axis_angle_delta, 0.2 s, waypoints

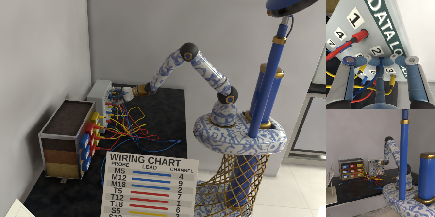R 702 -177 170, 92 -18 -34, 0 -88 47, 8, tips 0 -11 131, 11 6 130, -12 5 131. Base. Camera 678 1334 990, -17 -85 -50, -99 15 7

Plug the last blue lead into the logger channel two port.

position: 0.9 -0.1 -0.2; rotation: 0.11 0.46 0.88 0.3; gripper: 0.0; thumb: 0.0 0.5 -0.4; index: -0.9 -0.5 -0.6; middle: 1.1 -0.5 -0.8
base: 0.1 0.0 0.0
